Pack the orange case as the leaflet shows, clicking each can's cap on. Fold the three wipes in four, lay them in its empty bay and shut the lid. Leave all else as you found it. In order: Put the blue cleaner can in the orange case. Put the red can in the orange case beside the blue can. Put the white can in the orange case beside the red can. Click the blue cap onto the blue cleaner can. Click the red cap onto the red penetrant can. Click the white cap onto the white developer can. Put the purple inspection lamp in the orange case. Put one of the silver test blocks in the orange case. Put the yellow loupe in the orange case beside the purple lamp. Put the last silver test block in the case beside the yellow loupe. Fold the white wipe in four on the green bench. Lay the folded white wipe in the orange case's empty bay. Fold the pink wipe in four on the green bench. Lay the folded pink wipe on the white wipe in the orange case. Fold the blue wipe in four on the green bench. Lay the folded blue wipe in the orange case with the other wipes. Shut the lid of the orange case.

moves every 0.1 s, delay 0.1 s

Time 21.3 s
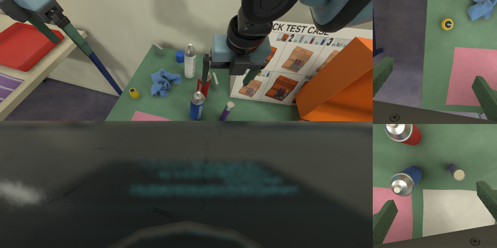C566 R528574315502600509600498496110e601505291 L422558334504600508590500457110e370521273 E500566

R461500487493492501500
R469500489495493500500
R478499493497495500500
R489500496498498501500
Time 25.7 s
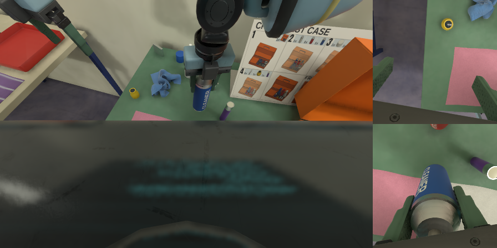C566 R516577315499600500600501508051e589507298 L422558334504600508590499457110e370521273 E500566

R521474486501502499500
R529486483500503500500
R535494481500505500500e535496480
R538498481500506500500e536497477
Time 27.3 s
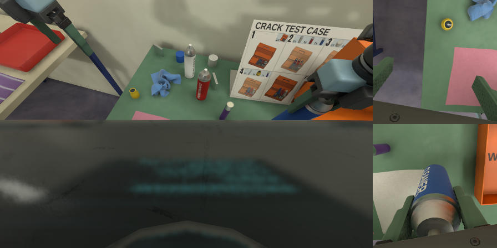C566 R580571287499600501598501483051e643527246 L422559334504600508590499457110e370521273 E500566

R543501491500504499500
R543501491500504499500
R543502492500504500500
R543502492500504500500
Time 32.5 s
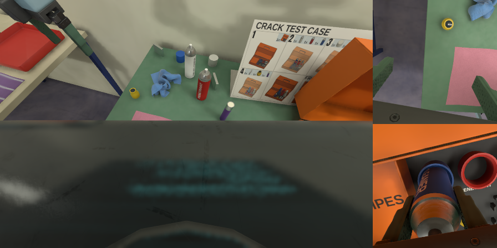C566 R670605268500600500595500469051e642543199 L422559334504600508590499457110e370521273 E500566

R499512499
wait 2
R499513499
R499514499
R499515499
R499516499
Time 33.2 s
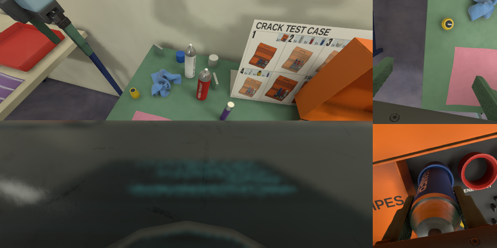C566 R670606269500600501595500469051e642543199 L422559334504600508590499457110e370521273 E500566

hold
R499515499
R499514499
hold
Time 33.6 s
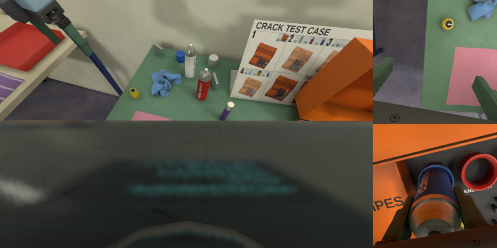C566 R670606269500600501595500469051e642543199 L422559334504600508590499457110e371521273 E500566

R499511499
R499506498
R499500498
R499499499
R499499499
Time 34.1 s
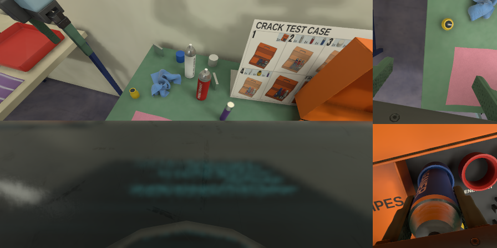C566 R669606268500600501595500469051e641542198 L422558334504600508590500457110e370520272 E500566

hold
hold
R499500499499500500521
hold
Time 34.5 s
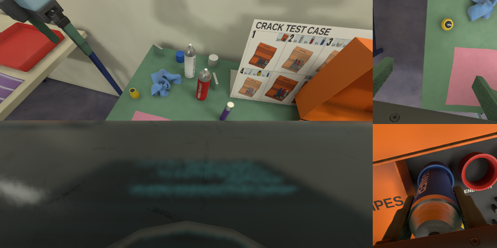C566 R669606268500600501595500469051e642542198 L422558334504600508590500457110e370520272 E500566

hold
hold
hold
hold
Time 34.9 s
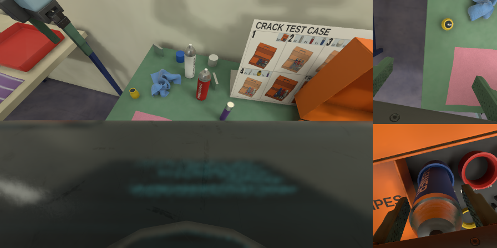C566 R669606268500600500595500469072e642542198 L422558334504600508590500457110e370520273 E500566

R500491500
R500481500
R500471499500500501503e500501500
R499464498499500501505e500501500
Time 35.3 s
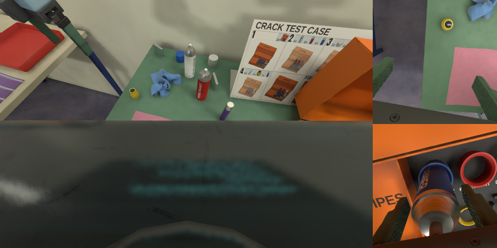C566 R669601268500600500595500469072e642542198 L422558334504600508590500457110e370520272 E500566

R496463496e500499500
R491467494500500500506
R483476488
R475484483499500500507
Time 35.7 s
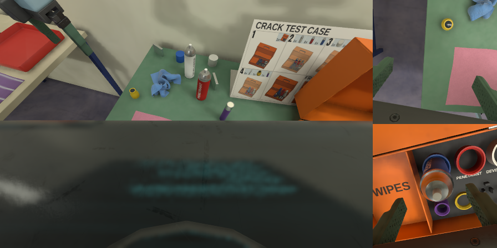C566 R666585266499600501595501469083e640542195 L422558334504600508590500457110e370520272 E500566

R469489480e490493477
R466491479500500500507e487487473
R465492478e485486473
R466492478500500501503e484484474
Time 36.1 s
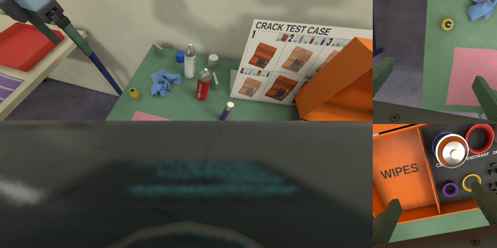C566 R653580258500600500595500469097e635537184 L422558334504600508590500457110e370521273 E500566

R473493482e487488481
R481495488
R490498494
hold
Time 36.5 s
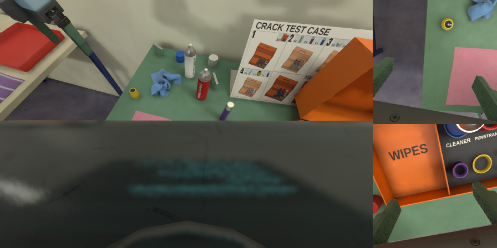C566 R642577252500600500595500469100e631534177 L422558334504600508590500457110e370521273 E500566

hold
hold
R491500504499499500500
R481499509499498500503
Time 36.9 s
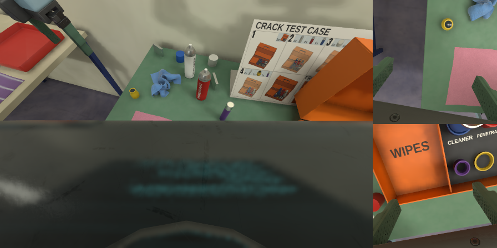C566 R642577252499600500595501469100e631534177 L422558334504600508590500457110e370521273 E500566

R471498514500498500500
R463497518501498500500e511501518
R459496520500497500500e515502525
R459496520500497500500e516500530
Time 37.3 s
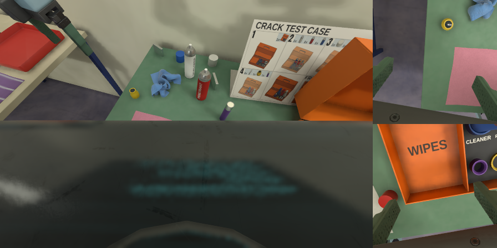C566 R626575260500600500596500473103e636534186 L422558334504600508590500457110e370520273 E500566

R459497519500497500500e516499534
R459497519500497501503e516500540
R459497520500497501500e516502547
R460497520500497501504e514504552
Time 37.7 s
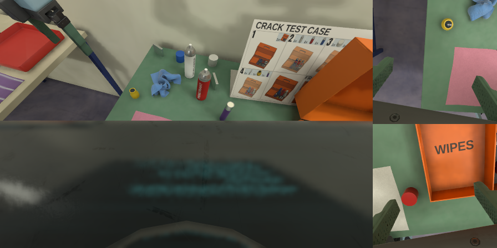C566 R611574268500600499597500477106e641534198 L422558334504600508590500457110e370520273 E500566

R460496521500497501500
R463496520500497501500
R477498512
R492499504
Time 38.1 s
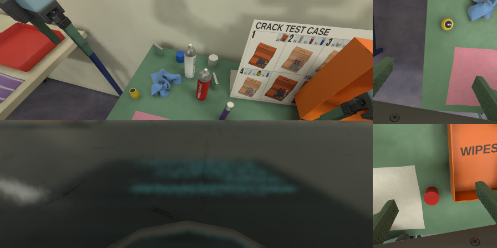C566 R594573277500600499598500481108e646536222 L422559334504600507590500457110e370521273 E500566

hold
hold
hold
hold
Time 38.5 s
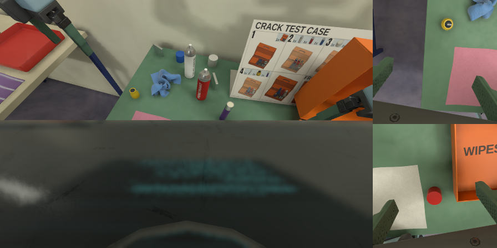C566 R594573277499600499598501481108e646536225 L422559334504600508590500457110e370521273 E500566

R493500507500499500500
R486500514500498500500
R478499522500497500500
R472499528501496500500
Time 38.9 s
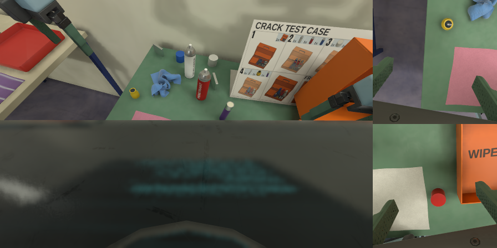C566 R588573283499600499599500484108e646538237 L422559334504600508590500457110e370521273 E500566

R469499530501496500500
R468499530500497500500
R468498530500497500500
R469498530501496500500
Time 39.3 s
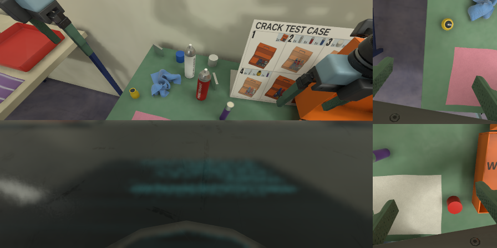C566 R575572296500600499599500489108e638541262 L422559334504600508590500457110e370521273 E500566

R469499530501496500500e477497541
R468499530501496500500e476490537
R468499529501496500500e475486533
R467499527500496500500e474487531
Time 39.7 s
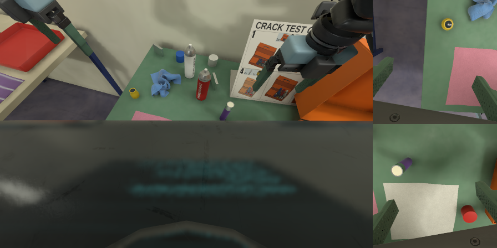C566 R562572309500600500600499495108e628538279 L422558334504600508590500457110e370520273 E500566

R465500525500496500500e471492531
R464501523500496501500e470489528
R463501522501497501500e469488525
R463501522501497500500
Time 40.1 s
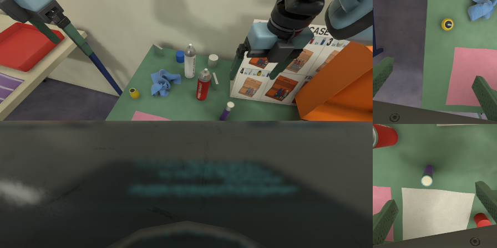C566 R547572320500600500600500500108e615533291 L422558334504600508590500457110e370520272 E500566

R463501522500496500500
R463502522500496500500
R462501522501497501500
R464501521501497501500
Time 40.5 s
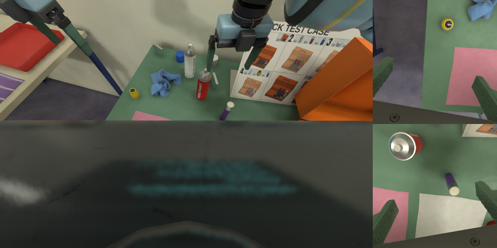C566 R531573330501600500600499506108e599533301 L422559334504600508590500457110e370521272 E500566

R471502517500497500500
R479501512500498500500
R489500507
hold
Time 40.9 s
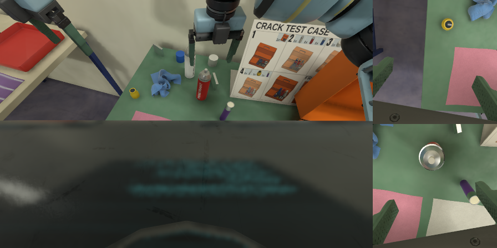C566 R521573336501600500600499509108e589533305 L422559334504600508590500457110e370520272 E500566

R500500500
hold
R500501501500500500497
R501506504
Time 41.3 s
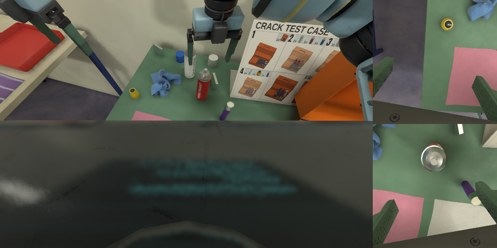C566 R521573336501600500600499509105e588533305 L422558334504600508590500457110e370521273 E500566

R501513507500500500489
R501520512e501507500
R501525516500500501491
R501528515
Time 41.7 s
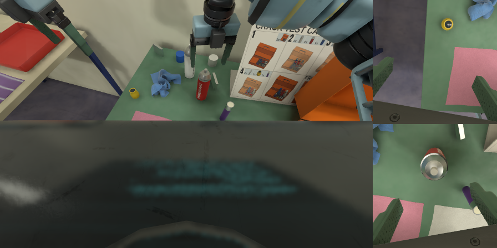C566 R522581341500600500600500509084e588536306 L422558334504600508590500457110e370521273 E500566

R500530512500500501497
R500531508
R499532503500500500496
R499532501
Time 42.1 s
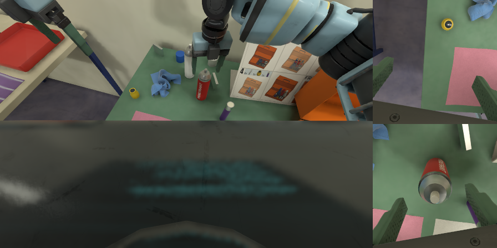C566 R522595344500600500600500509077e587543306 L422558334504600508590500457110e370521273 E500566

R499532501
R500526500e501510499
R500518500
R500509500
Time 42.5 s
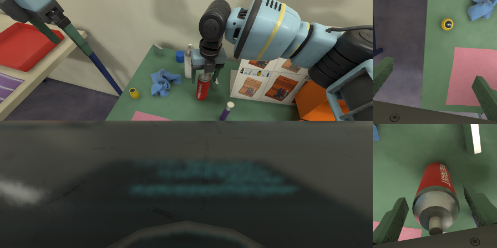C566 R522606344500600500600500509077e587548305 L422558334504600508590500457110e370520272 E500566

hold
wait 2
R500500500500500500460
R500500500500500500460
R500500500500500500460
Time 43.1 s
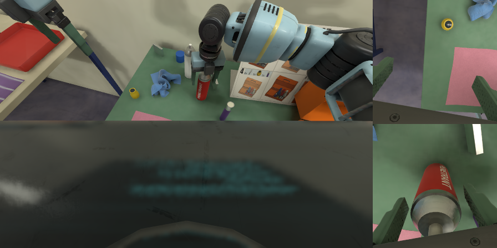C566 R522607344500600500600500509069e587549305 L422558334504600508590500457110e370520272 E500566

R500500500500500500460
R500500500500500500490
R500500500500500500490
R500500500500500501490
hold
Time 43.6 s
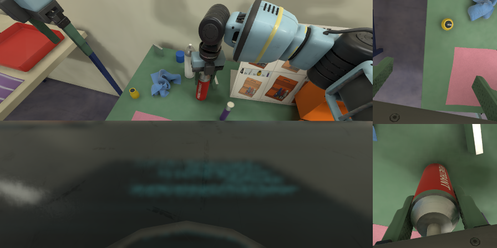C566 R522607344500600500600500509051e587549305 L422558334504600508590500457110e370520272 E500566

hold
hold
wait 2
R499492500
R500482500
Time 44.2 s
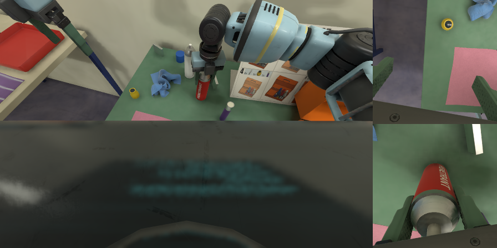C566 R522606344500600500600500509051e587548305 L422558334504600508590500457110e370520272 E500566

R500470500501500500500
R501463499
R503459497500501499500
R505459494e504477499
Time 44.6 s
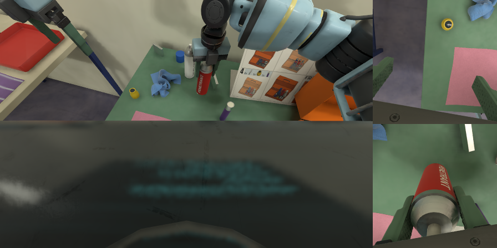C566 R522591344500600500600500508051e588542306 L422558334504600508590500457110e370520272 E500566

R508459491e508477497
R512459489e511479495
R516464485e516483493
R520471482500501500500e521486491
